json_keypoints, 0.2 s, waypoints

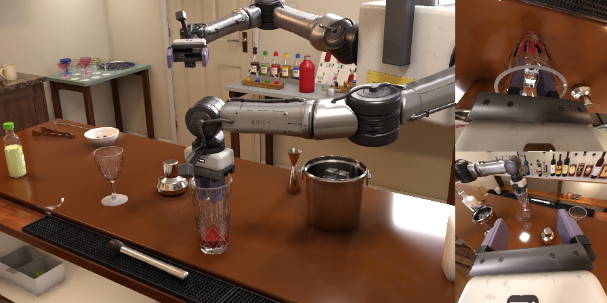R 447 -446 341, 59 79 -17, 80 -60 0, 87. L 639 -37 137, 0 0 -100, 35 -94 0, 24. Base. Camera 1174 849 629, -51 -78 -36, -83 56 -4
{"right": {"points": [376.2, -541.0, 362.2, 403.8, -414.3, 341.4, 489.4, -477.8, 341.0]}, "left": {"points": [638.6, -36.5, 256.5, 646.3, -57.6, 136.6, 630.7, -16.4, 136.4]}, "base": [0.0, 0.0, 0.000]}

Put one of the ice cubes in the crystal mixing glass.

{"right": {"points": [376.4, -541.0, 361.6, 404.1, -414.5, 340.3, 489.7, -477.9, 340.9]}, "left": {"points": [639.0, -36.8, 250.0, 647.7, -61.0, 130.0, 629.2, -12.4, 130.1]}, "base": [-0.4, -0.2, 0.000]}
